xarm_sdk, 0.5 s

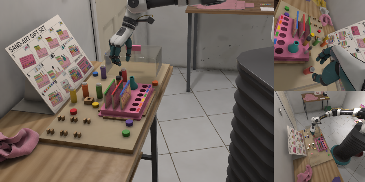R 385 -596 958, 1 0 -100, 87 50 1, 37, tips 15 21 124, 24 73 125, 6 72 125, -10 40 66, -21 39 60. Base. Camera 646 716 1541, -20 -85 -48, -96 26 -5
arm.set_servo_cartesian([385.3, -595.7, 957.7, 179.5, 0.3, 119.7])
arm.set_gripper_position(325)
arm.move_thumb(15.2, 21.0, 124.3)
arm.move_index(24.1, 73.1, 125.5)
arm.move_middle(5.8, 72.3, 125.4)
arm.move_ring(-9.8, 40.0, 66.1)
arm.move_little(-21.0, 38.7, 59.9)
base.move(0.0, 0.0, 0.0)

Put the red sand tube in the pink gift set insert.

arm.set_servo_cartesian([385.3, -595.6, 944.6, 180.3, 0.2, 120.2])
arm.set_gripper_position(323)
arm.move_thumb(15.4, 20.7, 124.4)
arm.move_index(24.2, 73.2, 125.4)
arm.move_middle(5.8, 72.3, 125.3)
arm.move_ring(-9.8, 40.0, 66.0)
arm.move_little(-20.9, 39.1, 59.5)
base.move(0.0, -0.2, 0.0)
